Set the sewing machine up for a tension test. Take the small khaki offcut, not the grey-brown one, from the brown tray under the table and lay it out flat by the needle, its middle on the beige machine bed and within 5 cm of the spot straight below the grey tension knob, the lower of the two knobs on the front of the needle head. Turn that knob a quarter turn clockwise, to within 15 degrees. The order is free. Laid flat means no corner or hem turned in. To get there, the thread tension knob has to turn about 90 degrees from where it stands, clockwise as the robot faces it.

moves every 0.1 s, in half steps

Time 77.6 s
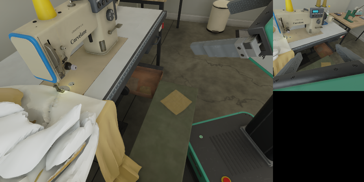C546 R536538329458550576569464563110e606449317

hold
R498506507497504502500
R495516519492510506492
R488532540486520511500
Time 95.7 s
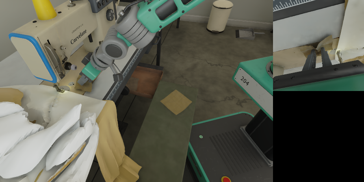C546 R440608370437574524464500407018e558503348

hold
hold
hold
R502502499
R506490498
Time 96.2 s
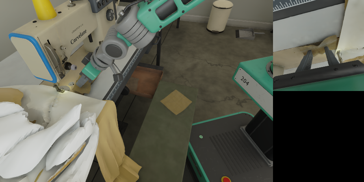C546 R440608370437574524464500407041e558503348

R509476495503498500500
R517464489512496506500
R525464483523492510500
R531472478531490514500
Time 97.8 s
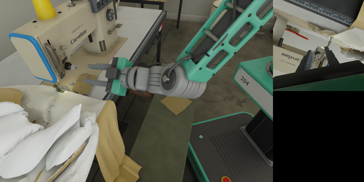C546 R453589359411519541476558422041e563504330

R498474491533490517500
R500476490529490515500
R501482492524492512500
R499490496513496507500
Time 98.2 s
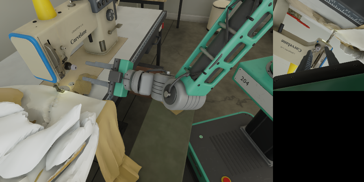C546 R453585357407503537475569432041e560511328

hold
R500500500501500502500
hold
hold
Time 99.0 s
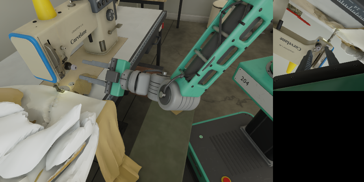C546 R450584358407500536474571434041e558513329

R462500516
R467500513
R473500511
R479500509
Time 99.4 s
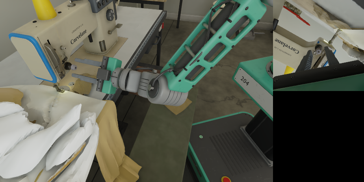C546 R443584361407500536474571434041e556514332

R486498505
hold
hold
R500500500500500500460
hold
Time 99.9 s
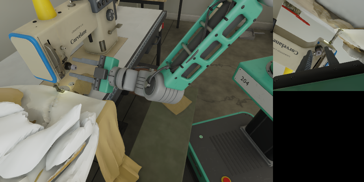C546 R441584362407500536474571434041e556514333

hold
hold
hold
hold
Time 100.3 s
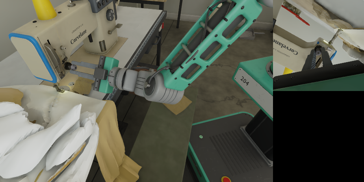C546 R441584362407500536474571434019e556514333

hold
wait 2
R501500502492500503500
R501500502485500507500
R501500502469500512500
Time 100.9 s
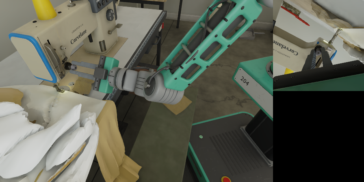C546 R441584362407500536474569432019e556515333

R501500502455500517500
R501500502440500524500
R501500502431500528500
R501500502425498530500
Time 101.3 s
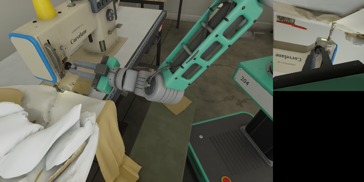C546 R441584362407500536466536413019e556515333

R501500502423498531500
R501500502423500531500
R501500502425500530500
R501500502423498531500
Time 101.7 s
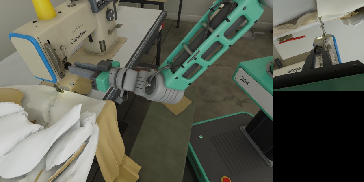C546 R441584362407500536464484408019e557515333

R500500500425498530500
R500500500432498527500
R500500500443498524500
R500500500458498517500
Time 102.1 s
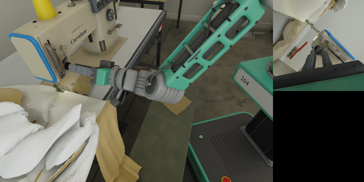C546 R441584362407500536471441425019e558516333

R500500500470500513500
hold
R501500502492500503500
hold
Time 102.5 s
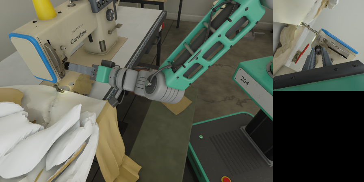C546 R441584362407500536474430434019e559516333

hold
R500500500500500500521
hold
hold
hold
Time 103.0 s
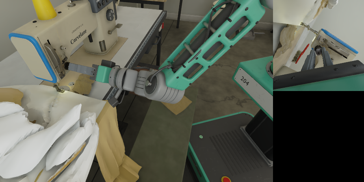C546 R441584362407500536474429434026e559516333

hold
hold
R503498500
R514498495
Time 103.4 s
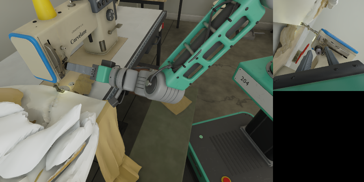C546 R441584362407500536474429434040e559516333

R531500488
R554502479
R574502471
R583498467
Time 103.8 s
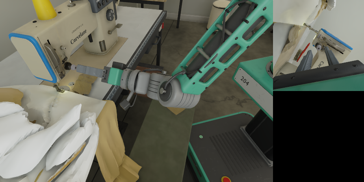C546 R452584358407500536474429434040e562514331

R582500465
R569500472
R550500479
R527500489
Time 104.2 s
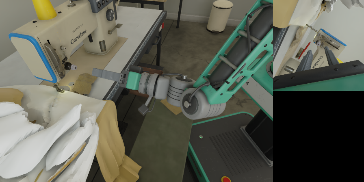C546 R464584353407500536474429434040e568512326

hold
hold
hold
hold
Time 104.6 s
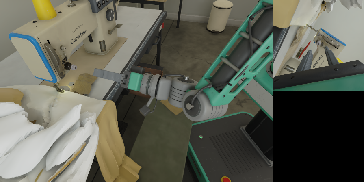C546 R465584353407500536474430434040e568512325

hold
hold
hold
hold
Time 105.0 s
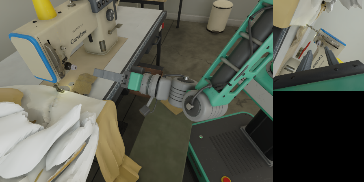C546 R465584353407500536474430434040e568512325

done
